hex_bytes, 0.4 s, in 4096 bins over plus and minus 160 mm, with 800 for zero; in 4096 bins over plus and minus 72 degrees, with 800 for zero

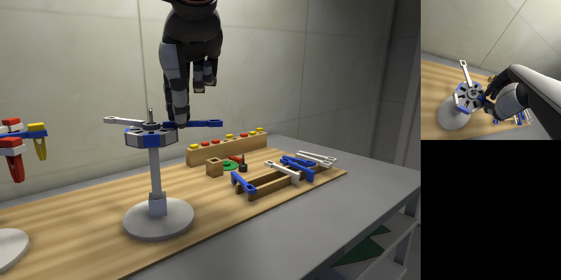R -61 97 499, -3 100 6, -16 -6 99, 18, tips 21 47 176, 33 86 177, 9 86 178, -14 60 84, -31 58 75. Base. Camera 329, 0 29 96, 100 2 0

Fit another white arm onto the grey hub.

7D382A6F3800800800D5580D7E58007FF81F8008008258008057F08617FE800832800800800
